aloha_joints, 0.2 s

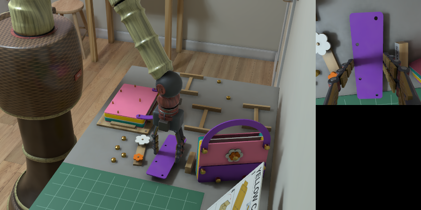R joints 24 51 30 60 1 38 71, 664 -282 39, -1 1 -100, 100 -10 -1, 69. Torso joints 357. Base. Camera 926 -1307 973, -23 79 -57, 96 28 0
[0.423, 0.893, 0.528, 1.055, 0.012, 0.669, 1.234, 0.52, 0.357, 0.000, 0.000, 0.000]

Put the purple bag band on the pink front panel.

[0.418, 0.817, 0.538, 1.110, 0.012, 0.680, 1.239, 0.48, 0.357, 0.000, 0.000, 0.000]
